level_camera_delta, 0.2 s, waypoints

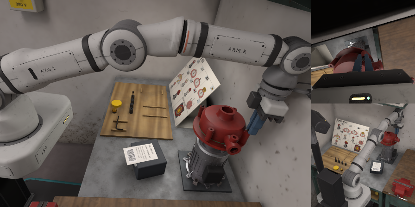R 321 348 404, 0 100 0, -15 0 -99, 8. Base. Camera 637, 6 58 81, 99 -11 0

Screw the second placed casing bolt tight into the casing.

R499500496500548500492
